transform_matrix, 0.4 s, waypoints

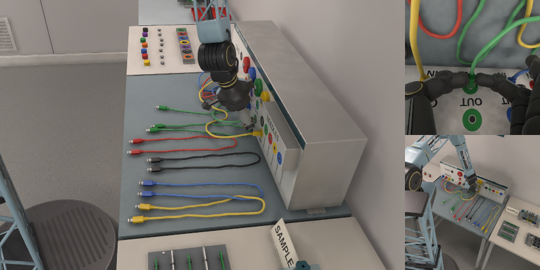R 679 -329 897, 44 -5 -90, 31 95 10, 9, tips 0 -18 157, 30 97 175, 0 14 160, -30 95 177. Camera 34 -1026 1566, 44 65 -62, 84 -54 3
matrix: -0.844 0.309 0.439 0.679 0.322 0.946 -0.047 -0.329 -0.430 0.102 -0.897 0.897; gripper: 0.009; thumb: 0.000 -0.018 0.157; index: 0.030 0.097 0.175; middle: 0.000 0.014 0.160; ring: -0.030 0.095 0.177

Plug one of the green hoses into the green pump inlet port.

matrix: -0.841 0.313 0.441 0.690 0.326 0.944 -0.049 -0.335 -0.431 0.103 -0.896 0.898; gripper: 0.000; thumb: 0.000 0.006 0.142; index: 0.030 0.094 0.176; middle: 0.000 -0.023 0.131; ring: -0.030 0.094 0.177
